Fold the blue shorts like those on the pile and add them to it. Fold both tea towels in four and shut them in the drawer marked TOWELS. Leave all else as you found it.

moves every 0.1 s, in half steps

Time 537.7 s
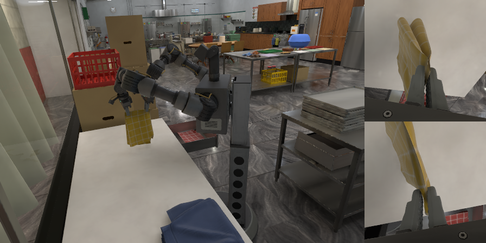C523 R431636616479596516455476586009e477548653 L403636601501596528454476586005e435565529

hold
hold
hold
hold
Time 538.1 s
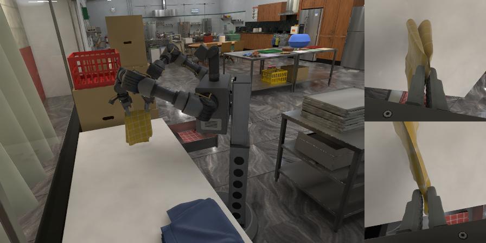C523 R431636616479596516455476586009e477548653 L403636601501596528454476586005e435565529

hold
hold
hold
hold
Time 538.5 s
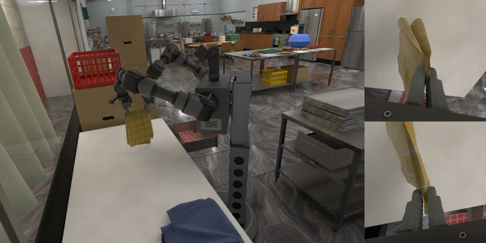C523 R431636616479596516455476586009e477548653 L403636601501596528454476586005e435565529

hold
hold
hold
hold
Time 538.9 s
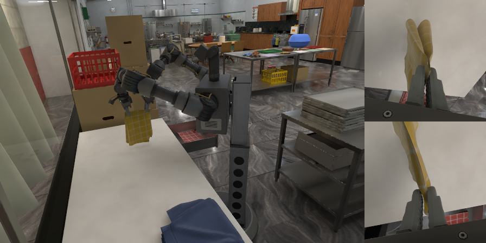C523 R431636616479596516455476586009e477548653 L403636601501596528454476586005e435565529

hold
hold
hold
hold
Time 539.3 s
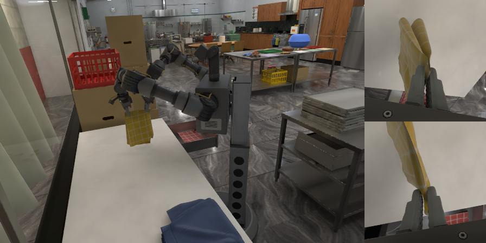C523 R431636616479596516455476586009e477548653 L403636601501596528454476586005e435565529

hold
hold
hold
hold
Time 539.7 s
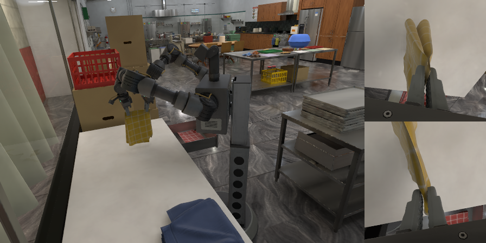C523 R431636616479596516455476586009e477548653 L403636601501596528454476586005e435565529

hold
hold
hold
hold
